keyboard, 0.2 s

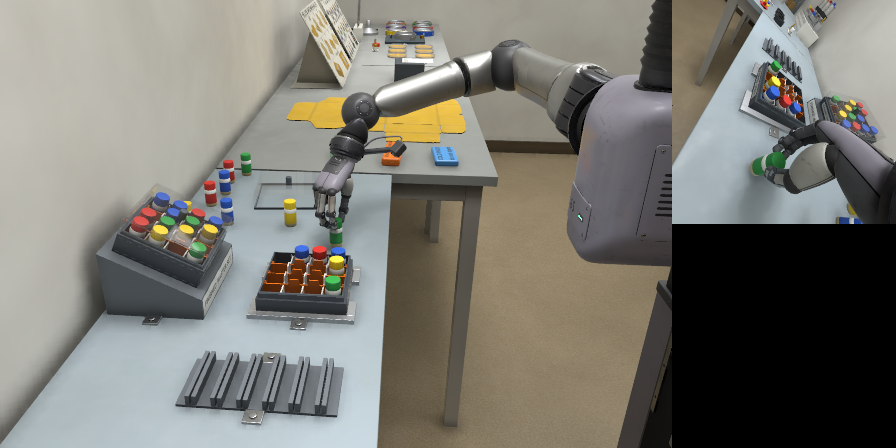R -1 480 1010, 1 100 0, -58 0 -81, 17, tips 13 24 104, 20 54 105, 5 54 105, -9 34 53. Base. Camera 533, 0 43 90, 100 0 0

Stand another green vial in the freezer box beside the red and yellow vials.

> a3 r23 s12 e2 j1 x15 middle 0 -1 0 ring 0 0 -2
